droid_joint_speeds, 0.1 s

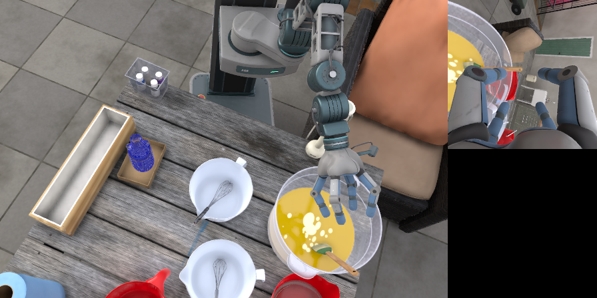R joints -55 59 18 101 -14 0 38, 762 184 1058, 87 20 -46, 47 -62 63, 88, tips 0 -53 157, 54 0 157, 0 54 157, -54 0 157. Torso joints 530. Camera 988 -197 1909, -42 8 -91, 2 100 8

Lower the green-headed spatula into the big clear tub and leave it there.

done
